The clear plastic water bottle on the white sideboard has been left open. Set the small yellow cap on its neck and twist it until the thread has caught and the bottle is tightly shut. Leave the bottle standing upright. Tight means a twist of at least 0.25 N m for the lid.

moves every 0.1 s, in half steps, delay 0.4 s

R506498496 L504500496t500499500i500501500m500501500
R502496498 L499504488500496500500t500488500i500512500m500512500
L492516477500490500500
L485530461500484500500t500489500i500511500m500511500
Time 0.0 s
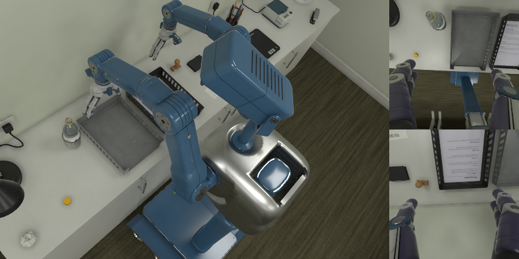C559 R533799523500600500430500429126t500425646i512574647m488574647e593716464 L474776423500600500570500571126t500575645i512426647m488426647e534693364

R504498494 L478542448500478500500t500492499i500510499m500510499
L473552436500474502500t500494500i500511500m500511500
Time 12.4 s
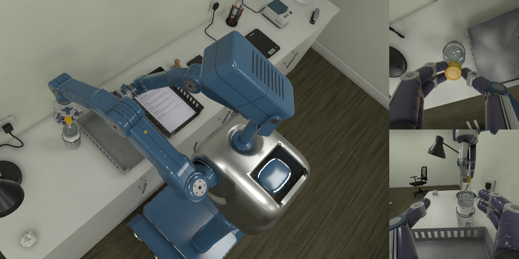C559 R471825446430500429429499570084t500449646i512550647m488550647e566767457 L438819428500600500596500527021t500520645i512481646m488481646e500726378

L503506490500614500500
L503506490498612500500
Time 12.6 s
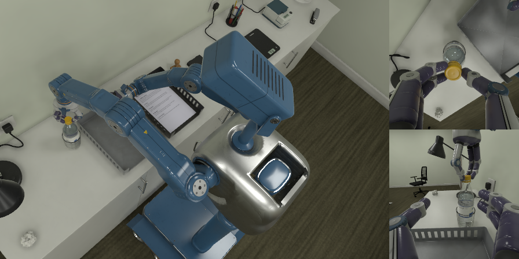C559 R471825446430500428428499570084t500449646i512550647m488550647e566767457 L438820427499600500599501486021t500520645i512481646m488481646e500726378

L501506492498612500500
L502506494498614500500
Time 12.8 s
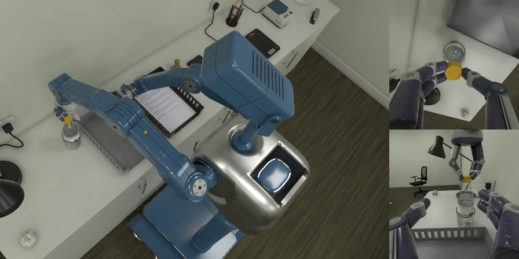C559 R471825446430500428428499570084t500449646i512550647m488550647e566767457 L438820427500600500590500457021t500520645i512481646m488481646e500727377

L504506494500612500500
L503506492500612500500
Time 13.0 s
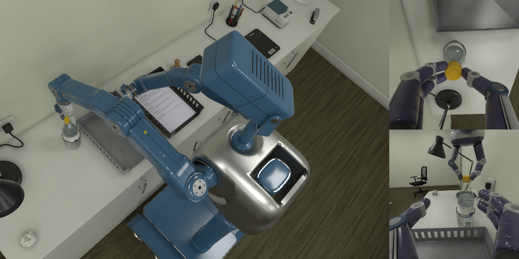C559 R471825446430500428428499570084t500449646i512550647m488550647e566767457 L438820427500600501556500417021t500520645i512481646m488481646e500726377

L501506492498612500500
L502506494498604500500
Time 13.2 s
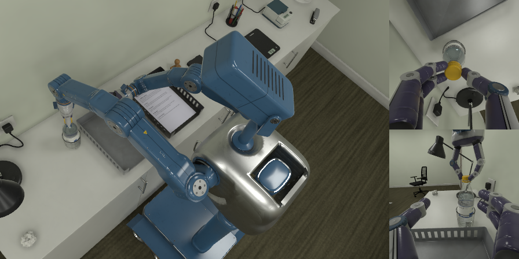C559 R471825446430500428428499570084t500449646i512550647m488550647e566767457 L438820427500600500518500402021t500520645i512481646m488481646e499727377

L502506496500566500500
L502506494500526500500
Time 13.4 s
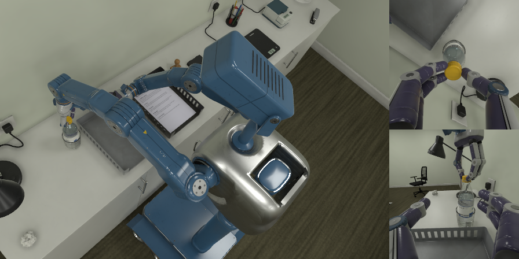C559 R471825446430500428428499570084t500449646i512550647m488550647e566767457 L438820427500600500477500403021t500520645i512481646m488481646e499727377

hold
hold
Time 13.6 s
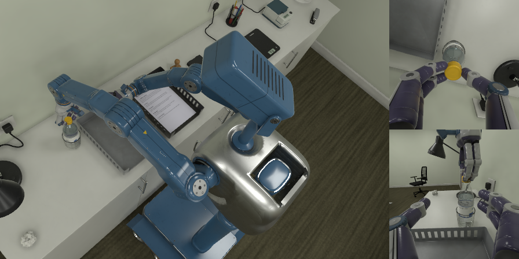C559 R471825446430500428428499570084t500449646i512550647m488550647e566767457 L438820427500600500440500420021t500520645i512481646m488481646e499727377

L502498494502500500500
L504490494502500498500
